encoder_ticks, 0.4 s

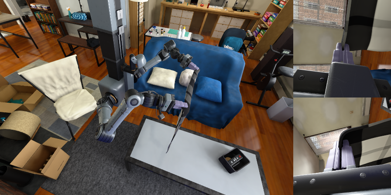R joints 114 46 -55 93 -67 -13 22, 610 -194 782, 89 42 -18, -16 -7 -98, 7. L joints 126 47 -69 97 -71 -17 36, 590 197 783, 94 -26 -20, -20 5 -98, 3. Torso joints 413. Base. Camera 600 -683 1310, -28 62 -74, 89 46 5
3341,2576,1422,3101,1280,1898,2296,7,3485,2580,1263,3154,1240,1858,2454,3,413,0,0,2048

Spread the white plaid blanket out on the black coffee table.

3341,2577,1421,3102,1280,1897,2295,0,3486,2580,1263,3153,1238,1858,2456,1,413,0,0,2098
